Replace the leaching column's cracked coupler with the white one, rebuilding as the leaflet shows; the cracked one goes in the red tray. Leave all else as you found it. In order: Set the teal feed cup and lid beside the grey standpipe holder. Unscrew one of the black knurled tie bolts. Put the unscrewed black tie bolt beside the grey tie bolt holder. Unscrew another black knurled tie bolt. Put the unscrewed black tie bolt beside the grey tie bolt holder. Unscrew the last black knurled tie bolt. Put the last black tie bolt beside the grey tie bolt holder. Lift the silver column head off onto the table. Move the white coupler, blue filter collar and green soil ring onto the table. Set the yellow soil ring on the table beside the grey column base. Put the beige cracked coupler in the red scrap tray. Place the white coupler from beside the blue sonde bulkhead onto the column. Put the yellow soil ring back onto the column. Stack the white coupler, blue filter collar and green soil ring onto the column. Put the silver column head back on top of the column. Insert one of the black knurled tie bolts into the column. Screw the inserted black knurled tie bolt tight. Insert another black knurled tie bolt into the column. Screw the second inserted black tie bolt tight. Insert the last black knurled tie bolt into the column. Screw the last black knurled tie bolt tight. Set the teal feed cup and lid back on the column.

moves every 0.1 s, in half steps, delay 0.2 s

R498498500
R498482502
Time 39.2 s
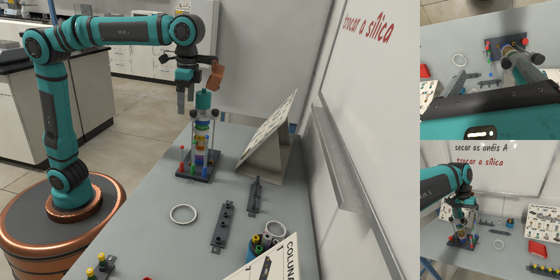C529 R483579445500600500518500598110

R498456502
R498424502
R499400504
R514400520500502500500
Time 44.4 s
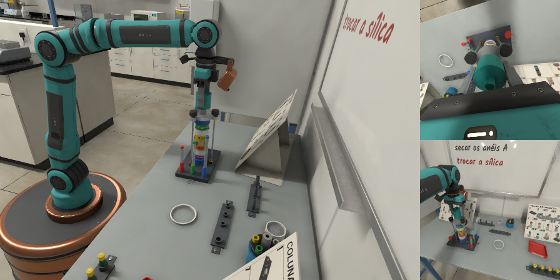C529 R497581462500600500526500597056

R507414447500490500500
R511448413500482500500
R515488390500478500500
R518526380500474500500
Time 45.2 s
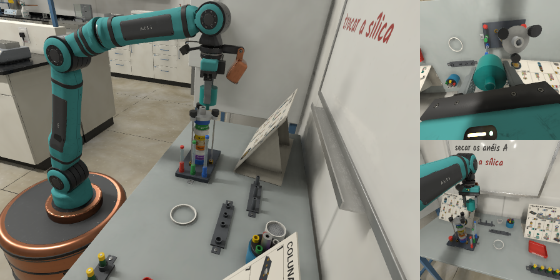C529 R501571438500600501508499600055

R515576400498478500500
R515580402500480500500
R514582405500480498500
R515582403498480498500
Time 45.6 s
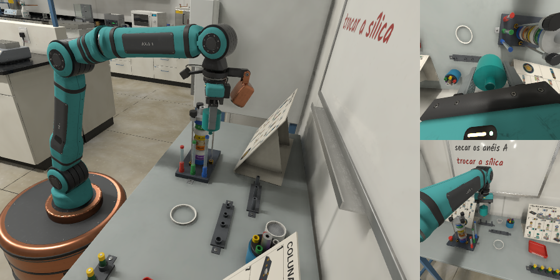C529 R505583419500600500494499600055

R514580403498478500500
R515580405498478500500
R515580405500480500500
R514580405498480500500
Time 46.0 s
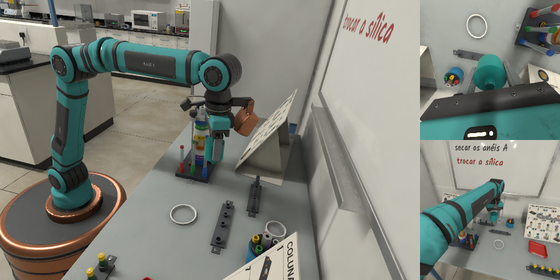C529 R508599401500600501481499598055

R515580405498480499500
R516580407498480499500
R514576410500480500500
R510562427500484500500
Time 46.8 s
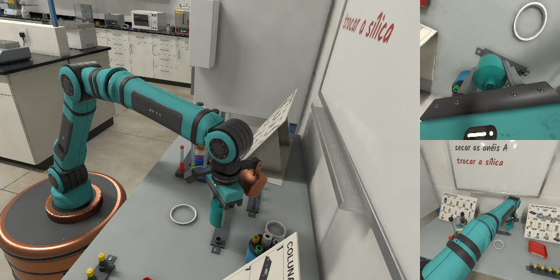C529 R513626369500600501458499591055

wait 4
R498496504
hold
hold
R500498504
R500502504
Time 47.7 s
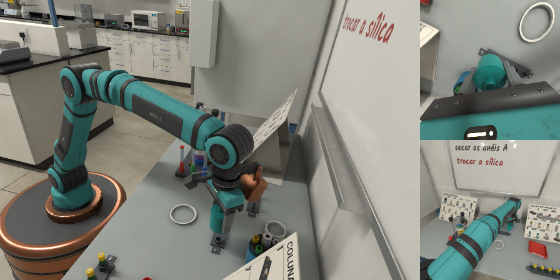C529 R513627368500600500457500590055

R501506503
R499510502
R499510502
R499510502
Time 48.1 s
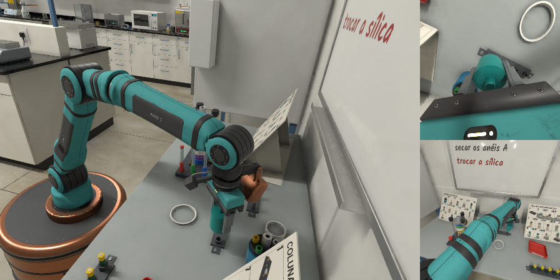C529 R514629368500600500457500590055

R499508502
R499510502
R499510502
R499510502
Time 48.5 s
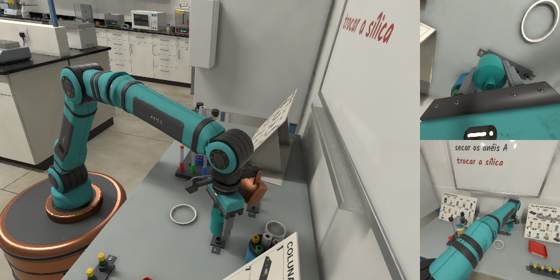C529 R514631368500600500457500590055

R499510502
R496510503
R496510503
R499510502
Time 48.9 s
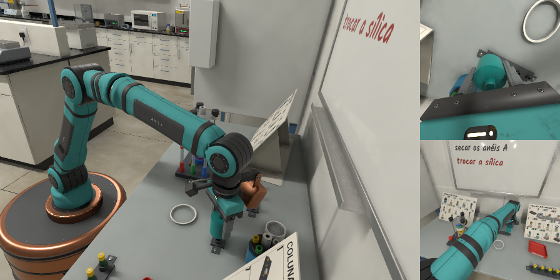C529 R514633368500600500457500590055

R499510502
R499510502
R499496502
R498492504
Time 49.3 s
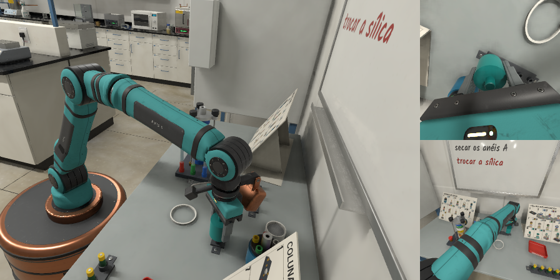C529 R514636368500600500457500590055

hold
hold
hold
hold
hold
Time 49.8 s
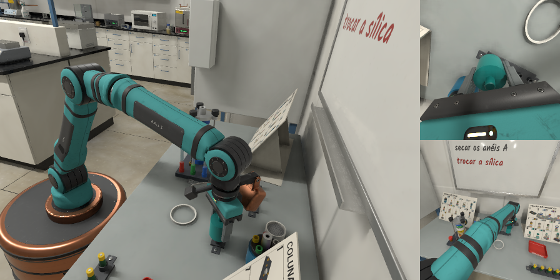C529 R514636368500600500457500590055

R499492502
R499488502
R499488502
hold
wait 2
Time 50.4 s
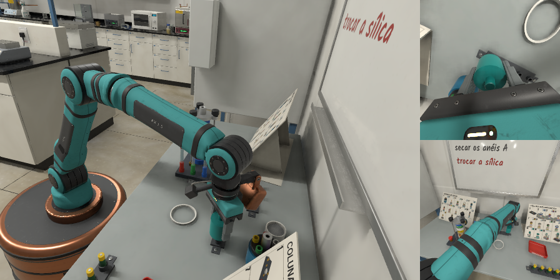C529 R514635368500600500457500590055

R497498501
R496500498
R497502496
R499506497
R500508500
R499508502
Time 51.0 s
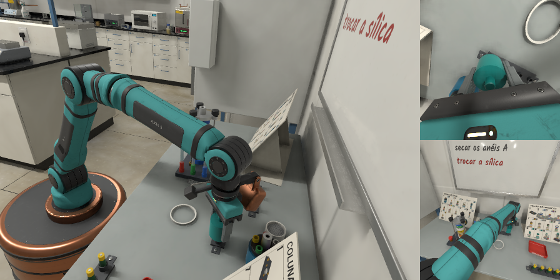C529 R514635367500600500457500590055

R497494501
hold
hold
hold
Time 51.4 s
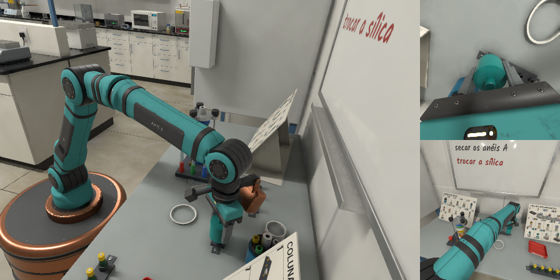C529 R514636367500600501457499590055

hold
hold
R499492502
R499488502
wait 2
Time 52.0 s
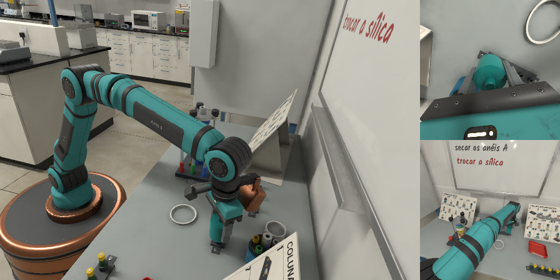C529 R514635367500600500457500590055

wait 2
R498496504
R498498508
R498502510
R497506507
R498508504
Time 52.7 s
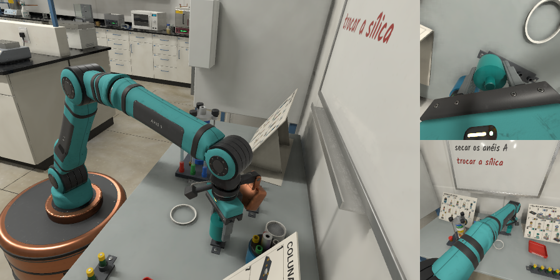C529 R514634367500600500457500590055

R497510501
R498496504
hold
hold
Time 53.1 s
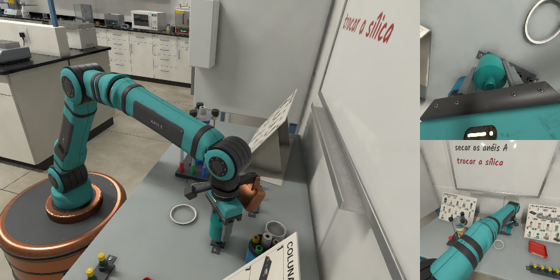C529 R514636368500600500457500590055

hold
R499496502
hold
R499494502
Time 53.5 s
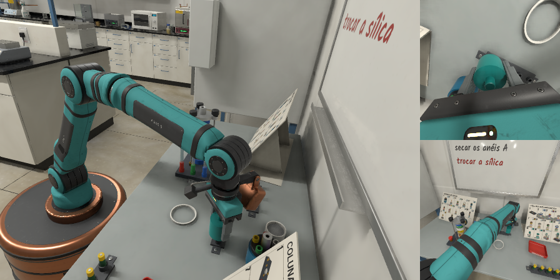C529 R513635368500600500457500590055

R497490501
R497488501
hold
hold
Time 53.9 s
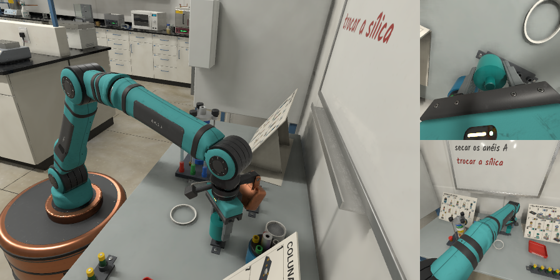C529 R514635368500600500457500590055

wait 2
R498498499
R498502499
R498506499
R498508499
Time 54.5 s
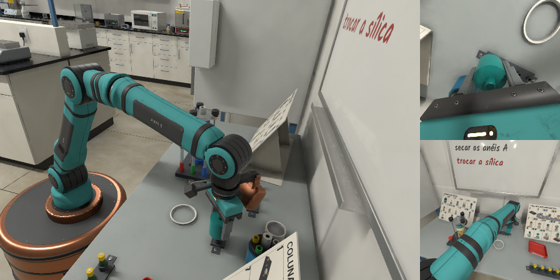C529 R513634368500600500457500590055

R497508501
R497508501
R497496501
hold
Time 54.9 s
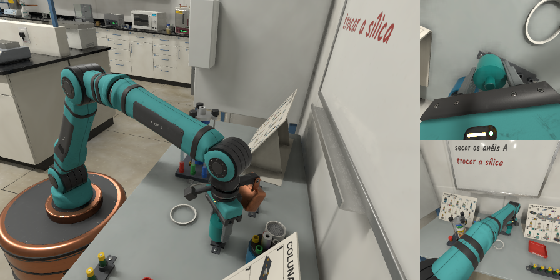C529 R514636367500600500457500590055

hold
hold
hold
hold
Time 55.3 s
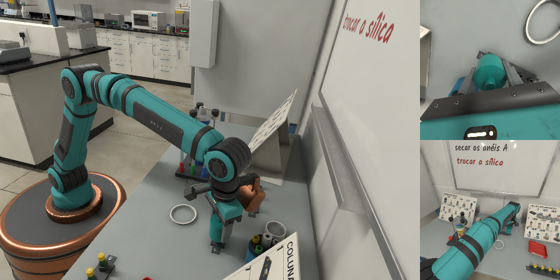C529 R514636367500600501457499590055

R497490501
R497486501
hold
hold
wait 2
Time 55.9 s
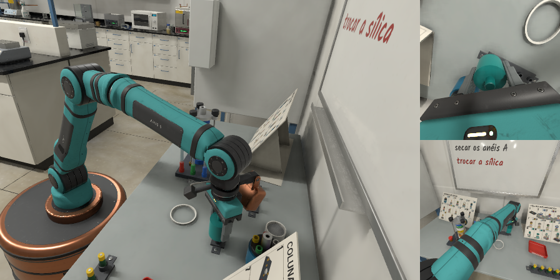C529 R513635367500600500457500590055

R502498505
R503500508
R503504508
R500506504
R499508502
R499496502
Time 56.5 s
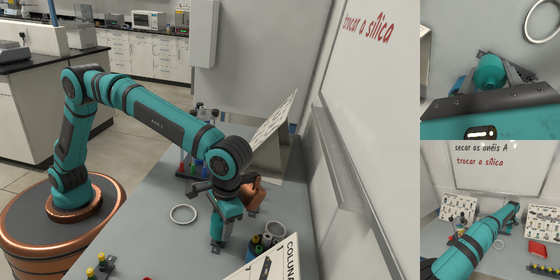C529 R514635368500600500457500590055

hold
hold
hold
hold
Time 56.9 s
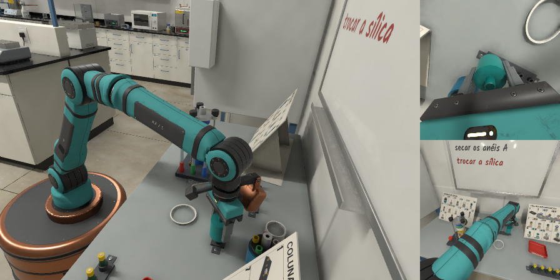C529 R514636368499600500457500590055

hold
R498492504
R498488504
R499486502
R499490502
hold
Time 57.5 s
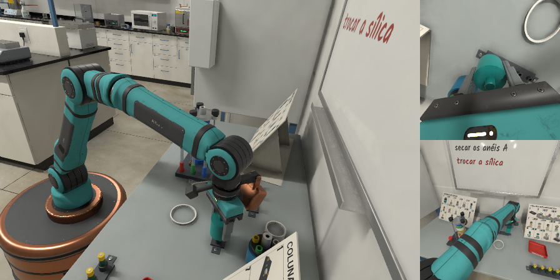C529 R514635368500600500457500590055

hold
hold
R496498500
R492500498
R492504498
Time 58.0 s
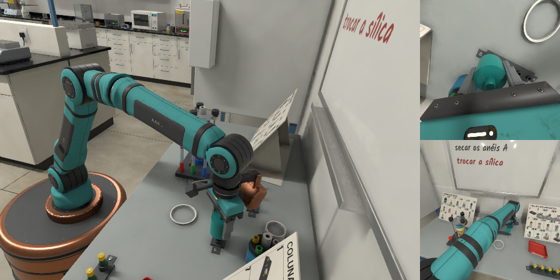C529 R514634368500600500457500590055

R495506502
R498508504
R498508504
R497496501
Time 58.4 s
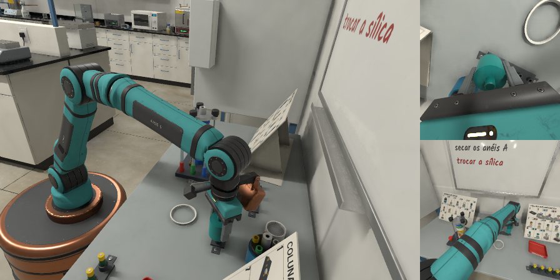C529 R513635368500600500457500590055

R496494503
hold
hold
hold
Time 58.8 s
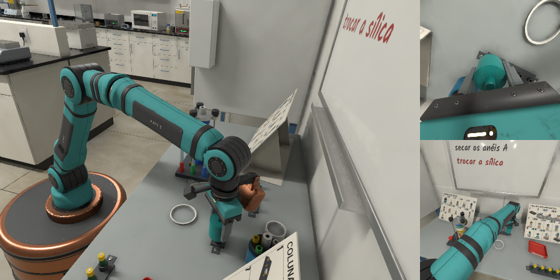C529 R513635368500600500457500590055

hold
R499492502
R499488502
R499488502
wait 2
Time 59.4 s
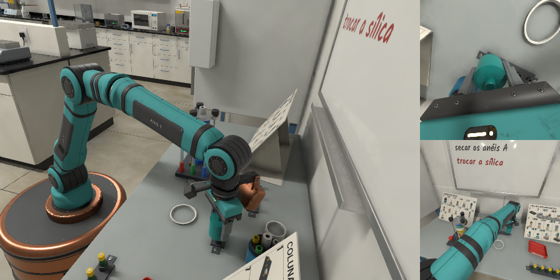C529 R513635368500600500457500590055

hold
R499498502
R502500501
R504504500
R504506502
R501508503
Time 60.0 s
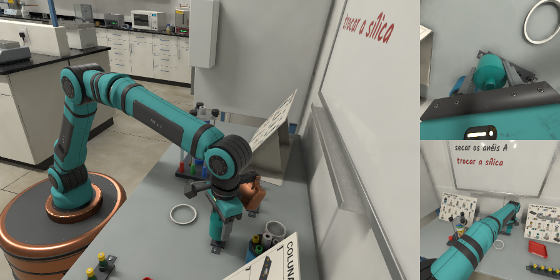C529 R513635368500600500457500590055

R499508502
R499510502
R499512502
R499508502
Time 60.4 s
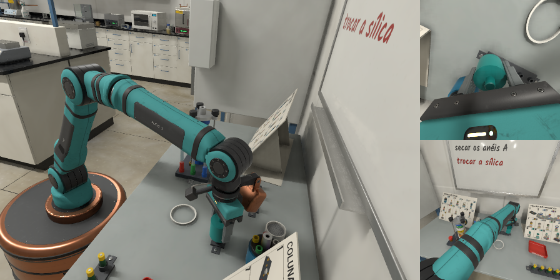C529 R514636368500600500457500590055

hold
R499496502
hold
hold
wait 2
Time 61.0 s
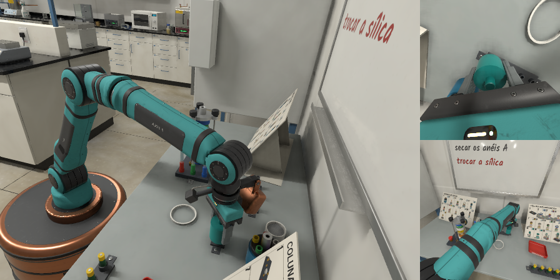C529 R514638368499600500457499590055

hold
R499496502500500500521
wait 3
R499490502
R499462502
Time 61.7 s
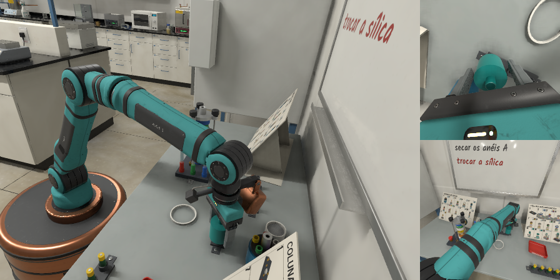C529 R514638367499600500457499590076

R498428504
R497392505
R497378512499504497497
R496380527498524499500
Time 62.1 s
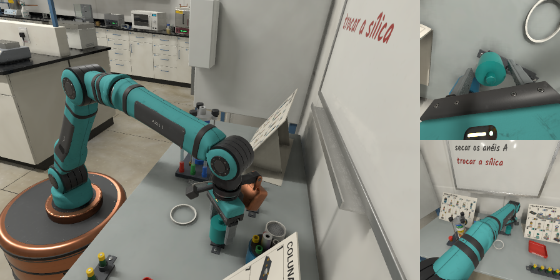C529 R514633367499600500457499590076

R495394548500550500497
R494412571500578500500
R493428588500596500496
R492438598500604500500
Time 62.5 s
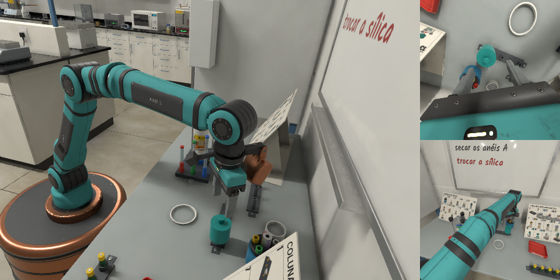C529 R514612371500600500469500595070

R492440602500606500496
R492440602500608500500
R492440601500608500496
R492442603500608500500
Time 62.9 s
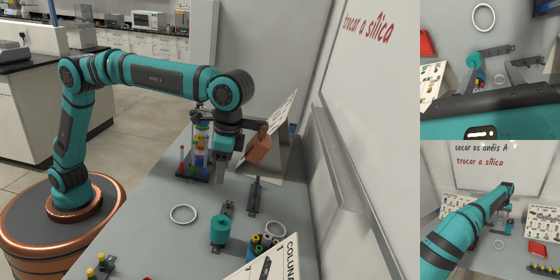C529 R513600388500600500530500595062

R493442603500608500496
R493442603500608500500
R493444601500608500496
R493448600502608501500
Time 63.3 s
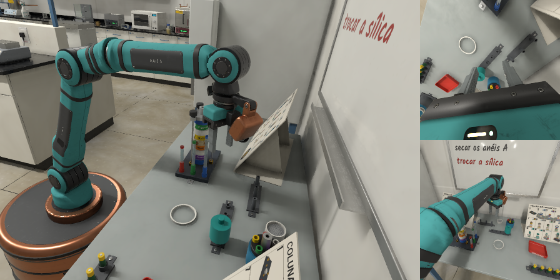C529 R512590406500600500583500555054

R493450599502608500497
R492454600502608500500
R493460601500608500496
R490466604500608500500
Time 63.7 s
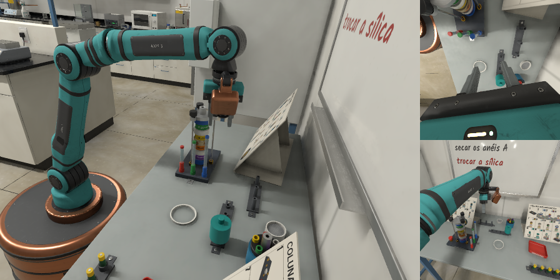C529 R511581423500600500600500491047

R493472604500608500496
R494480601502610499500
R494490595501606499500
R494506580502592501500
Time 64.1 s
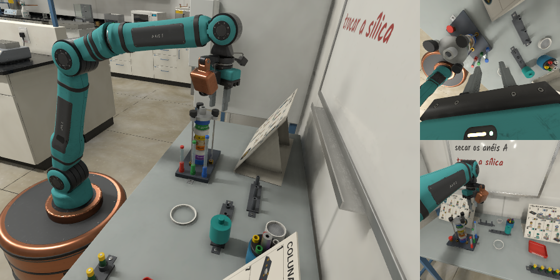C529 R510575442500600500572500431039

R495522564502572501500
R497544541502544501500
R497562524500520500497
R497568510
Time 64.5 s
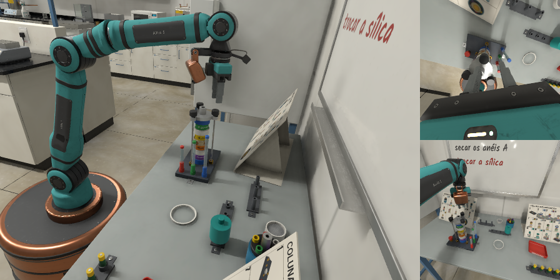C529 R509575457500600500521500402039

R497560506
R498536502
hold
hold
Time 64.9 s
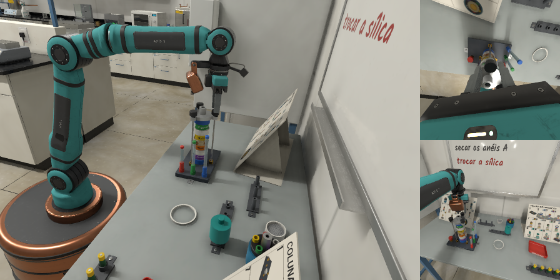C529 R509587460500600500512500401036

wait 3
R496498499
R496498498
hold
hold
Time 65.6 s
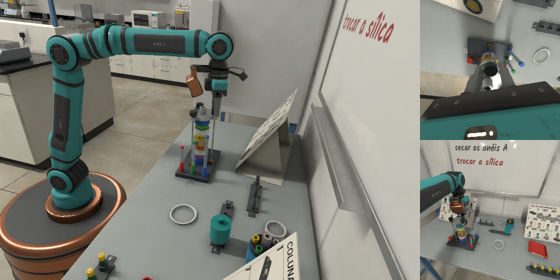C529 R509589460500600500513500401036

hold
R498498502500500498482
hold
hold
hold
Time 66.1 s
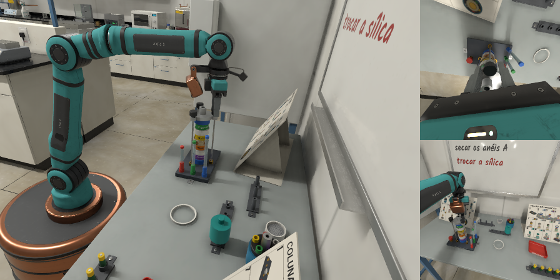C529 R509589459500600500513500401036

hold
hold
hold
hold
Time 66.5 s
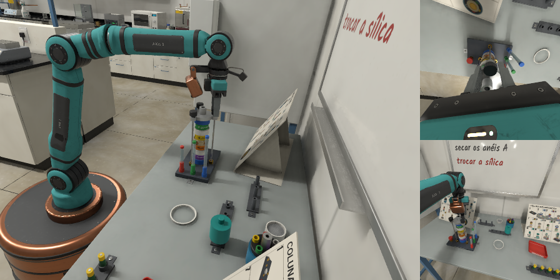C529 R508589460500600500513500401029

R498498502500490500500
R498498502500452500500
R498496502500408500490
R498496502500378500500
